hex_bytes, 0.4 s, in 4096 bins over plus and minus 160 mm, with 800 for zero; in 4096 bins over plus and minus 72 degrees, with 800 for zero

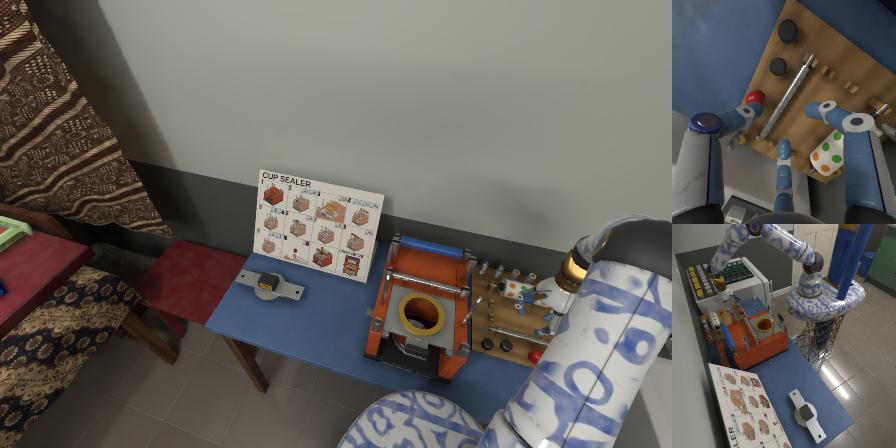R 526 731 352, -4 99 -10, 30 11 95, 54, tips 0 -35 146, 30 18 146, -30 18 146. Base. Camera 1605, 0 72 69, 100 0 0

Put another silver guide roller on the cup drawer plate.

74086EA698008008009E5800800800800800800800800800800800800
